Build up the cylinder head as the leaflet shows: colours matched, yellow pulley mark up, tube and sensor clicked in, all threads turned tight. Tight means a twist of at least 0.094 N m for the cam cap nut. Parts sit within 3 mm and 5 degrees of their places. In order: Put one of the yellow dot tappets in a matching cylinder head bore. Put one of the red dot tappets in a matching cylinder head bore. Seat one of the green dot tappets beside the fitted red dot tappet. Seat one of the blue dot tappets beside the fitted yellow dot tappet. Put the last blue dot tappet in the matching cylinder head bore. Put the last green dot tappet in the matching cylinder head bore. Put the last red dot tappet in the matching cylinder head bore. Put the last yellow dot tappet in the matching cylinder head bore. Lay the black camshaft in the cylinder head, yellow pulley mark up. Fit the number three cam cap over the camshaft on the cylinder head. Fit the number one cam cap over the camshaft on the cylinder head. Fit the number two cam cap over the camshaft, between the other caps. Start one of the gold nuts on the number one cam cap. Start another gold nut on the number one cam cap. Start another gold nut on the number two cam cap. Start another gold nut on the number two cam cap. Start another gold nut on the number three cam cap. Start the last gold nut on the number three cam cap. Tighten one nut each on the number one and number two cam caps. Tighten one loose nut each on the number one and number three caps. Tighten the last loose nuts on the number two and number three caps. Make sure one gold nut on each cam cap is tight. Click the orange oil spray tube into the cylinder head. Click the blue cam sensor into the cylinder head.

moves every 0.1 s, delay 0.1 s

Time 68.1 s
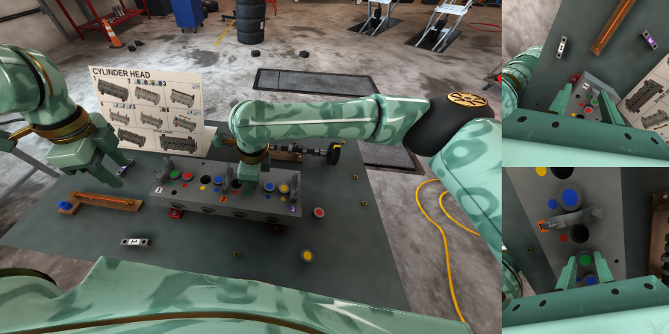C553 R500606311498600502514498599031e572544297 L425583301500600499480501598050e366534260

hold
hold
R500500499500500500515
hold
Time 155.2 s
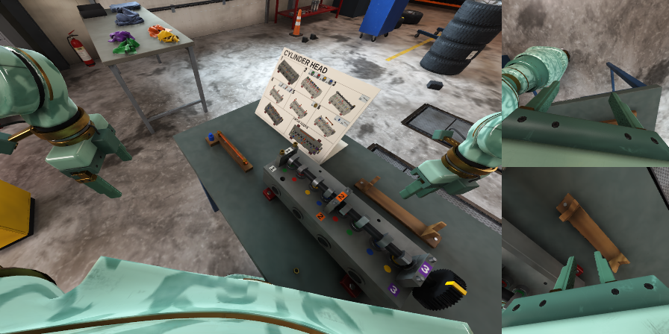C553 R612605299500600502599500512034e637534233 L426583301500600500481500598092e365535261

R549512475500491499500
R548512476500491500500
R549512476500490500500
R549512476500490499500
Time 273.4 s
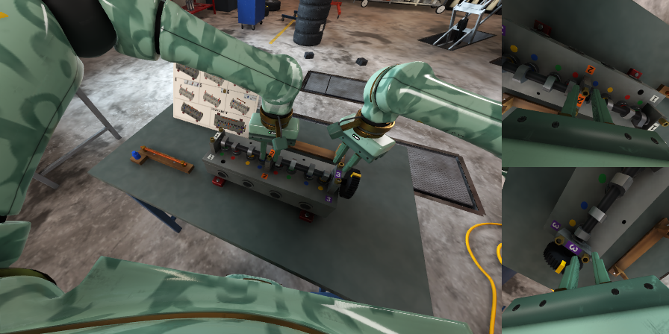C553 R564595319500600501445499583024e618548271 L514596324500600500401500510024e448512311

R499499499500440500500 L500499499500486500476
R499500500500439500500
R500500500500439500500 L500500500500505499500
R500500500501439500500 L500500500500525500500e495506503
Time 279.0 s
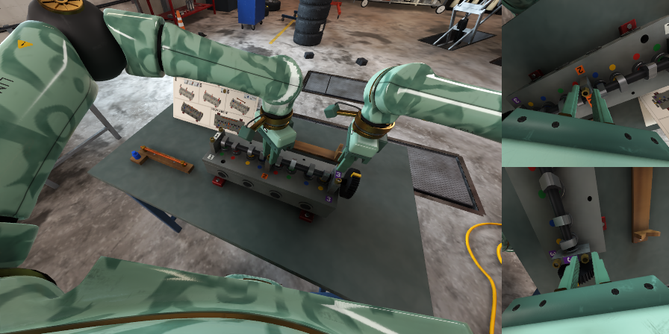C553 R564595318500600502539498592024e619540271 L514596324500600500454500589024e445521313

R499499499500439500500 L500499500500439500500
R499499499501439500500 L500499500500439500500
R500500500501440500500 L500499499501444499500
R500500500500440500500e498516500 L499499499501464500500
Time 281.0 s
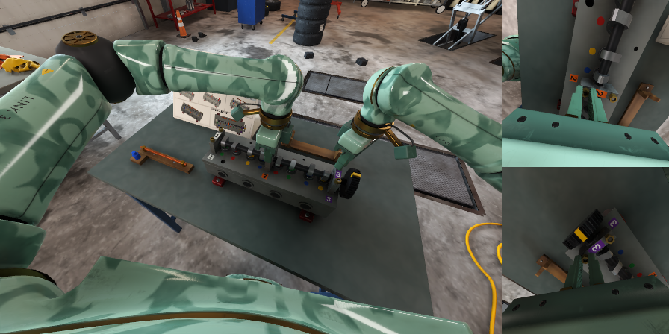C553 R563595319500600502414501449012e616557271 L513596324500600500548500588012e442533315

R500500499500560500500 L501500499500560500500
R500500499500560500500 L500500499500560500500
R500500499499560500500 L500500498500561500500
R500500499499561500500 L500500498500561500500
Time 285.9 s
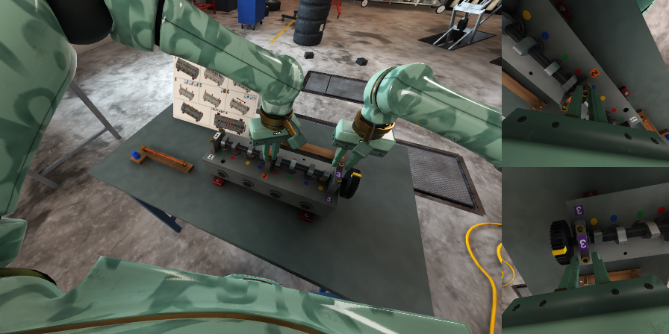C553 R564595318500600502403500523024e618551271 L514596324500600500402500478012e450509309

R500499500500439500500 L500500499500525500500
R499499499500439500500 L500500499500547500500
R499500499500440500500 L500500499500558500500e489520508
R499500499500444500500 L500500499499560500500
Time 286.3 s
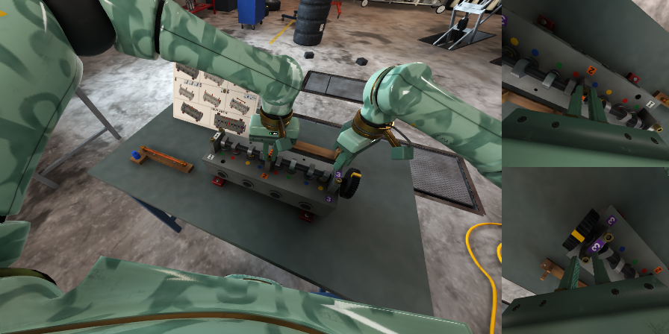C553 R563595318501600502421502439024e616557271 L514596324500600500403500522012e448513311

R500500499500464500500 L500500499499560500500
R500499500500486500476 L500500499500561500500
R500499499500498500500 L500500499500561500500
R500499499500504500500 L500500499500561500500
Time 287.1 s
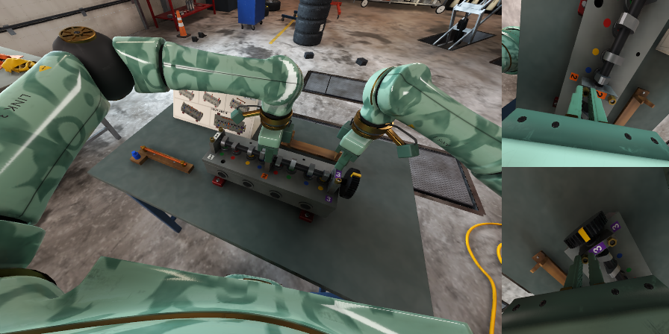C553 R563595319500600501427501432012e615559271 L513596324500600500528500596012e442531315

R500499499500560500500 L500500499499560500500
R500499499500561500500 L500501499500560500500
R500499499500561499500e503487500 L500501499500561500500
R500499499500560500500 L500501499500561500500
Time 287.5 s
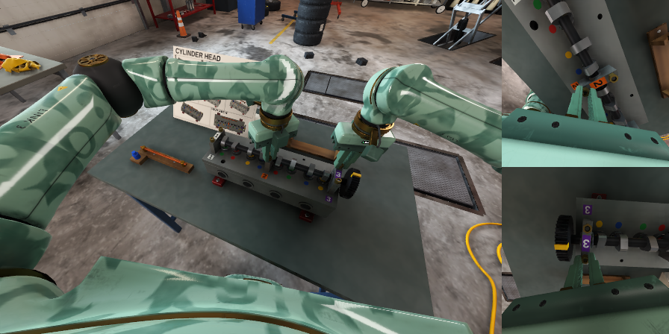C553 R563595318500600502403499523012e617552271 L514596324500600500596500529012e441539316

R501499499500560500500 L500501499500560500500
R501499499500561500500 L500501499500560500500
R501499499499560500500 L499501499500560501500
R501499499499560500500 L499501499500560501500
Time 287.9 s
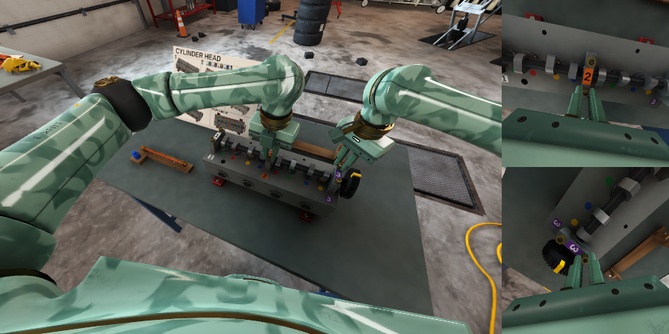C553 R563595318500600502455498589012e618546271 L514596324500600500584500446012e442547315

R501499499500560500500 L499501499500560500500
R501499499500561499500 L499501499500561500500
R501499499500560500500 L499501499500560501500
R501499499500560500500 L499501499500556501500e506521495
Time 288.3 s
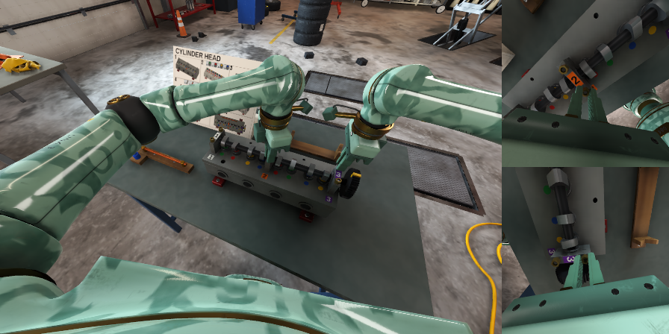C553 R563595318500600502529498596012e619540271 L514596324500600500523500403012e443554314

R501499499499561500500 L499501499500536501500
R501499499499561500500 L499501499500514500512
R501499499500560500500
R501499500500561499500 L500500499500496500500
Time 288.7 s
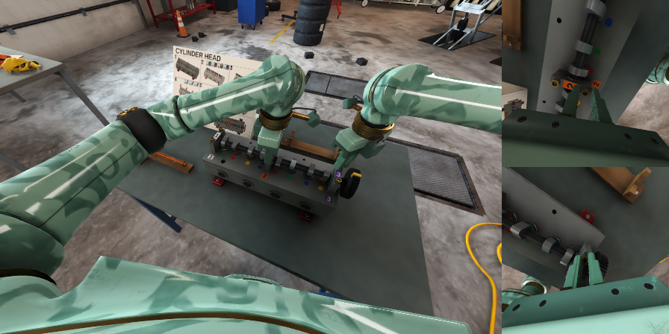C553 R563595318500600502596500529012e618534271 L514596324500600500469500405024e445560313

R501499500500560500500e498491501 L501499500500476500500
R501499500500560500500 L500499500500455500500
R501499500500560500500 L500500500500445500500
R501499500500556500500 L500499499500443500500
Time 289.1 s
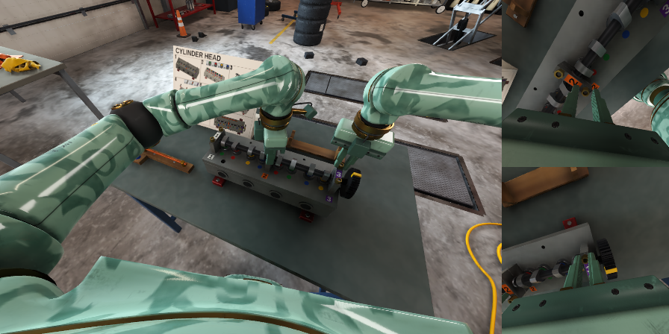C553 R563595318500600502589501454012e618530271 L514596324500600500502500400024e444557314

R501499500500537500500 L500499500500442500500
R502499500500514500512 L500499500500442499500
L501499500500442499500
R500499499500496500500 L500499499500443500500
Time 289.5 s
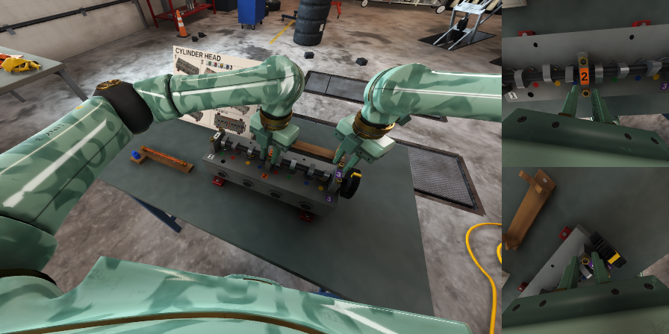C553 R564595319500600502553502415024e617526271 L514596324500600500575500434024e442548315

R499499499500478500500 L500499499500442500500e500484501
R499500499500458499500 L500499499500442500500
R500500499500447499500 L500499500500442500500
R500500499500445500500 L500500500500442500500
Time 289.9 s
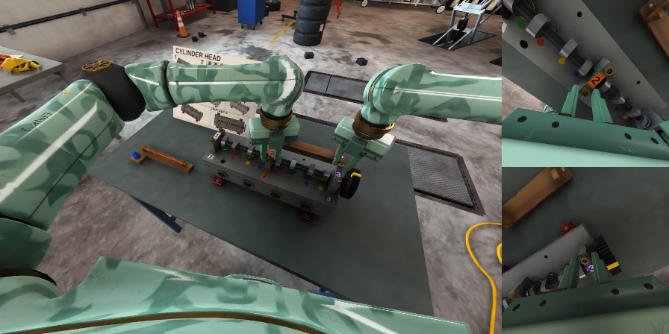C553 R564595318501600502582501442024e617528271 L514596324500600500597500522024e442541316

R500500500500446500500 L500500499500443500500
R499500500500445500500 L500499499500442500500
R499499500500446500500 L500499499500442500500
R500499499500445500500 L500499500500442500500
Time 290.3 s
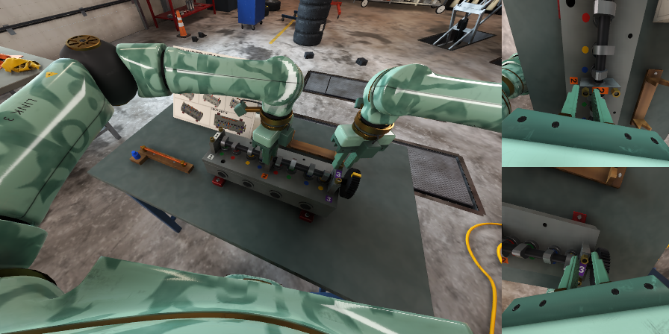C553 R564595319500600502599500517024e618533271 L514596324500600500549501587024e442533315

R500500499500445500500 L500499500500442500500
R500500499500445499500 L500499500500442500500
R500500500500445499500 L500499499501441500500
R499500500500446500500 L500499499501446500500
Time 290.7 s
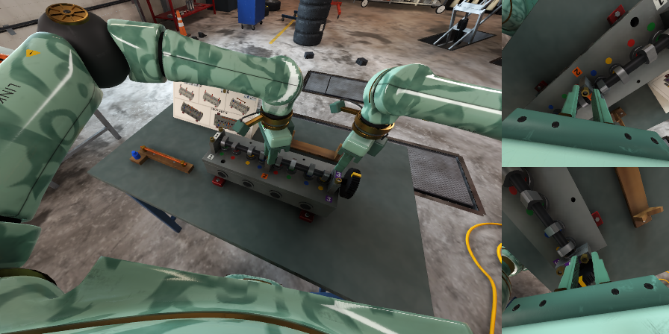C553 R564595318501600502558498582024e619538271 L514596324499600500468500595024e444525314

R499500499500446500500 L499499499500465499500
R500499499500446500500 L499499500500486499476
R499499500500446500500
R499500500500448500500
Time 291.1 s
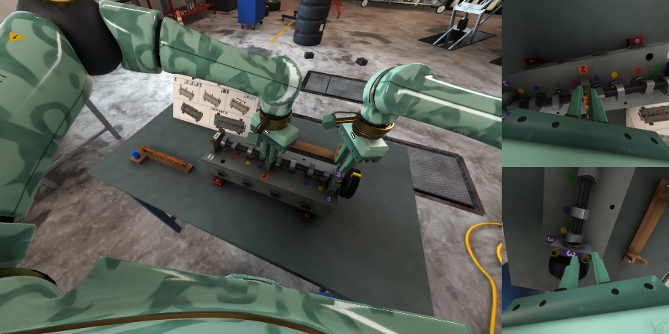C553 R564595318500600502484498599024e618543271 L514596324500600500432500573012e445520313

R500500499500467500500
R500500499500488500500
R500499500500498500500
hold
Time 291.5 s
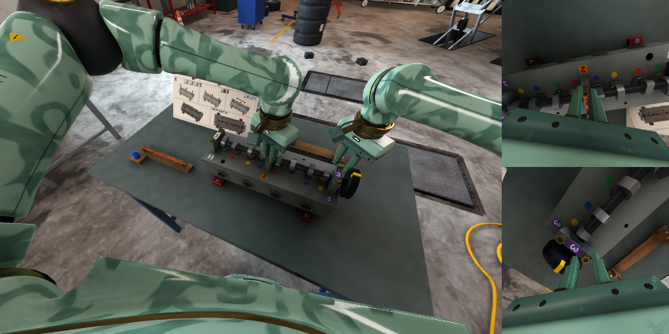C553 R564595318500600501447499585024e618546271 L513596324500600500432500574012e445520313

hold
R499500499 L500500499500523500500
R499500499500500500476 L500500499500546500500
L500500499500556501500
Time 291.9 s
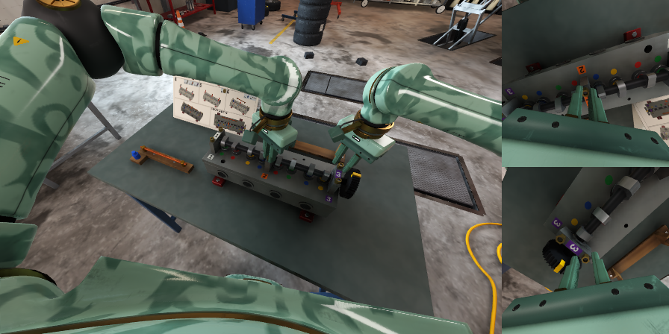C553 R563595318500600501447499585024e618546271 L513596324500600500449500586012e444521314

R500499499500504500500 L500500499500558501500
R500499499501525500500 L500500499500557500500
R500500499501547500500 L500500499500557500500
R500500499500559500500 L500500499499557500500
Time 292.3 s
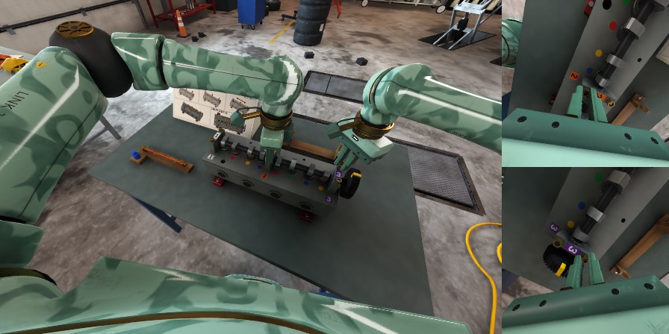C553 R563595318500600502468498595012e618545271 L513596324500600500529500596012e442529315

R500500499499561500500 L500500499499556500500
R501500499500561500500 L500500499500556500500
R501500500500562500500 L500500499500557500500
R501500500500562500500 L500500499500558500500
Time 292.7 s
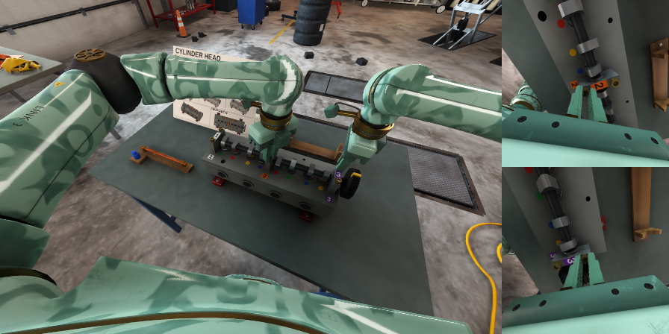C553 R563595318500600502542498591012e619539271 L514596324500600500584500554012e442537316

R501500500500562500500 L500500499500557500500
R501499500500562500500 L500500499500558500500
R501499500500561500500 L500500499500557500500
R501499500500561500500e499491500 L499500499500557501500
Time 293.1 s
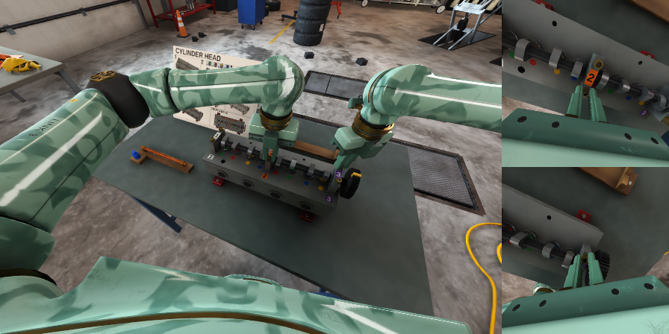C553 R563595318500600502599500513012e618533271 L514596324500600500593500464012e442545315

R501499500500562500500 L499500499500553501500
R501499500500561500500 L499500500500534500500
R502499500500557500500 L500500500500514500500
R502499500500538499500
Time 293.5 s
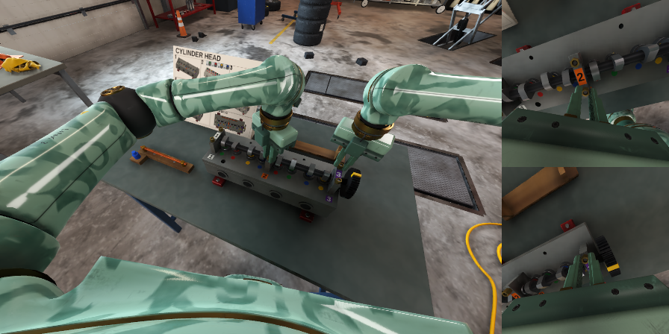C553 R563595318500600502581501441012e618529271 L514596324500600500559500419014e442551315

R501499499500516499500
R501499499
hold
R501499499500500500512 L500500500500500500512
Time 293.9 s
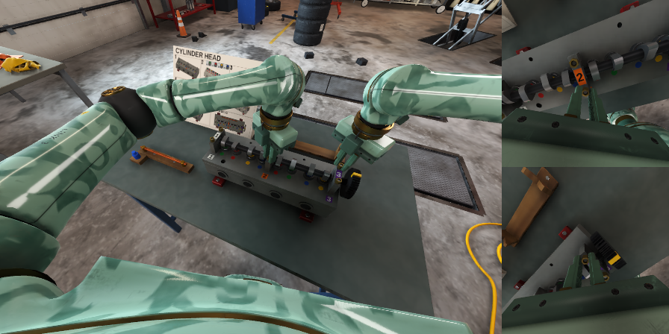C553 R563595318500600502556502417014e617526272 L514596324500600500556500417014e442551315

hold
L500500499
hold
R499498500 L500499500
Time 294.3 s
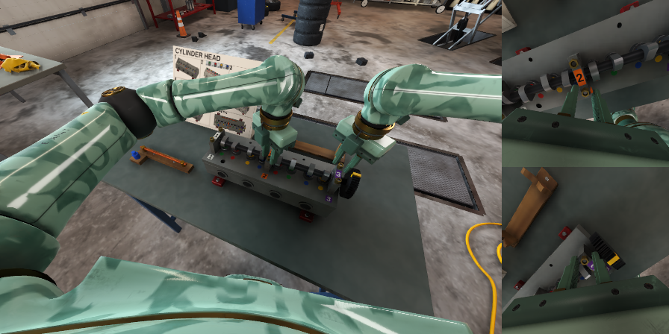C553 R564595318500600502556502417026e617526271 L514596324500600500556500417026e442551315

R499492499 L500492501
R499485497500498500500 L501485502500498500500
R498482494500488500500 L502484505500487500500
R496484491500475500500 L504487507500474500500
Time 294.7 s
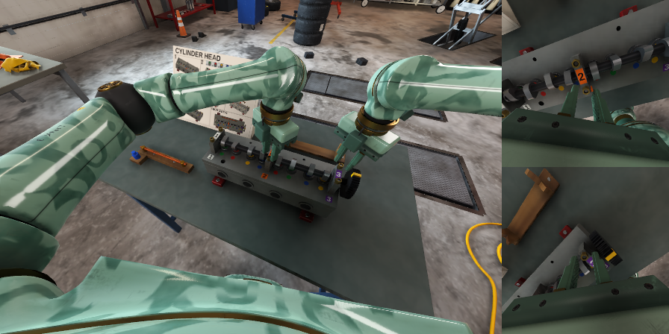C553 R563591318500600502559502419026e617525271 L514593325500600499559500419026e443549315

R495489489500462500500 L505491509500462500500
R495494488499454500500 L505495510500455500500
R494498487499450500500 L505497512501450500500
R494499487500449500500 L505498513501450500500
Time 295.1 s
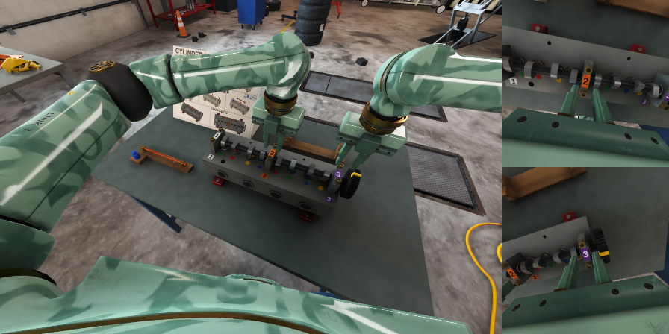C553 R561587313500600502593501464026e618525269 L516590329500600499593500464026e445541316

R494500486500450499500 L505499513500452500500
R495501487500452499500 L505500512500454499500
R496503490500459500500 L504501509501460499500
R497504493500467500500 L503502507501468500500
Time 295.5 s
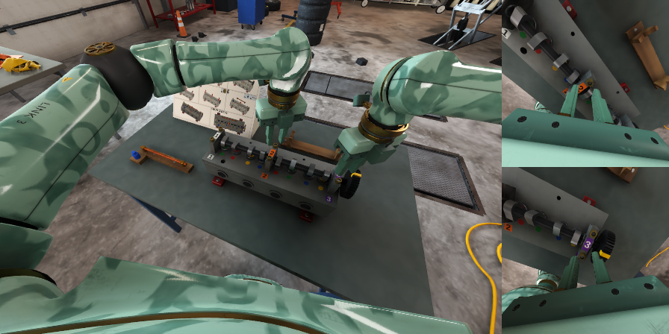C553 R559588308501600502595499532026e620529269 L518590334500600499595500531026e448535315

R497508494499481500500 L502505504500481500500
R498511495 L501508503500492500500
R499508497 L500507501500498500500
hold
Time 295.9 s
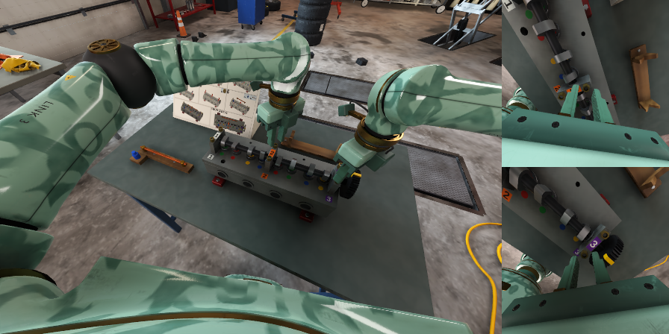C553 R558591306500600501584499554026e620533269 L519592336500600500585500553026e449534315

hold
hold
L500499500
hold
hold
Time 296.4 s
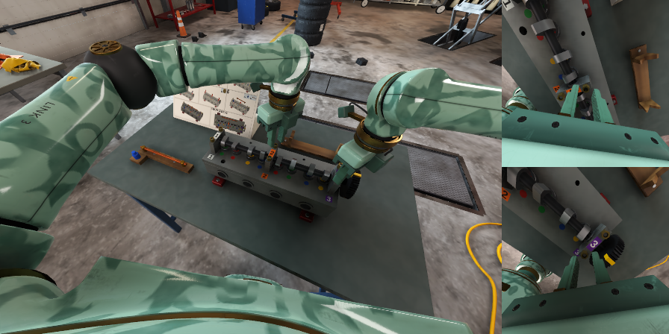C553 R558592306500600501585499553026e620534269 L519592336500600500585500553026e450534315

hold
R499503500 L500504500
R499507500 L500508500
R499509500 L500510500
R499508500 L500508500
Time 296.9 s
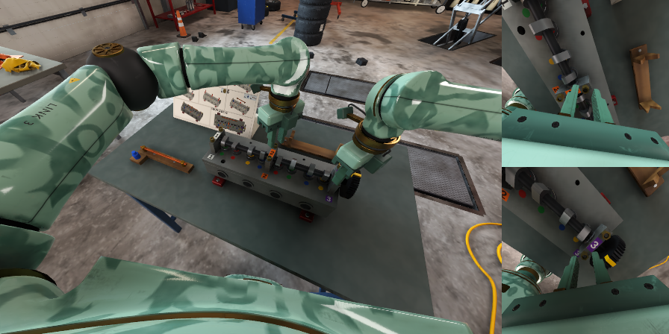C553 R558593306500600501585499553026e620534269 L519594336500600500585500553026e450535315

hold
L500501499
hold
R500500500501500500474 L500500500500500500474
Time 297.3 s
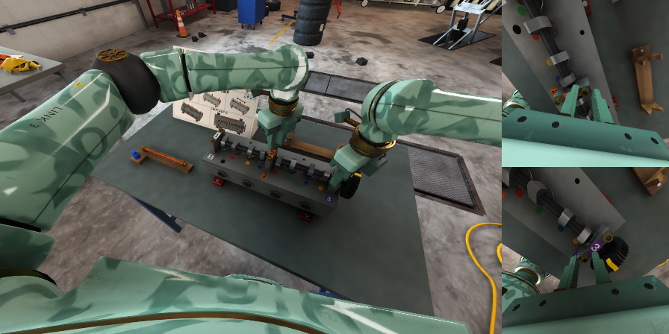C553 R558595306500600501585499553026e620536269 L519596336500600500585500553026e450537315

hold
hold
hold
R500500500500508500500 L500499500500509500500
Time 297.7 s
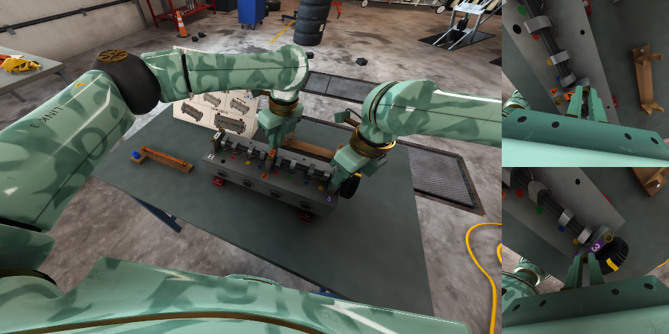C553 R558595306500600502585499553012e620536270 L519596337500600500585500553012e450537315

R500500500500523500500 L500499500500524500500
R500500500500535500500 L500500500500535500500
R500500500500539500500 L500500500500539499500
R500500500500531500500 L500500500500531499500
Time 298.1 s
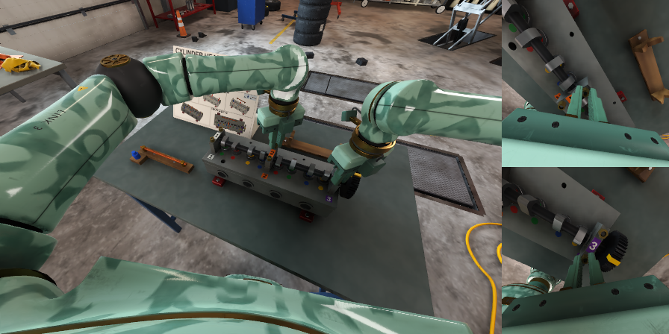C553 R558595306500600502596499529013e620534270 L519596337500600499596500528013e450539315

R500499499500516500500 L500500499500516500500
hold
R500499499500501500500
hold
